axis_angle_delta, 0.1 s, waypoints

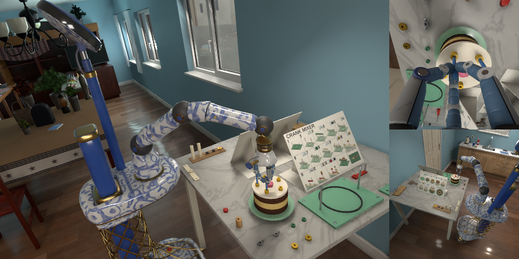R 445 -466 199, 0 0 -100, 39 92 0, 3, tips 0 -9 146, 9 5 146, -8 4 146. Base. Camera -124 -1167 876, 35 84 -41, 88 -44 -16

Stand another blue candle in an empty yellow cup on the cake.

position: -0.1 0.0 -0.9; gripper: 0.0; thumb: 0.1 0.7 -0.4; index: -1.2 -0.5 -0.7; middle: 1.0 -0.6 -0.6
base: 0.0 0.0 0.0
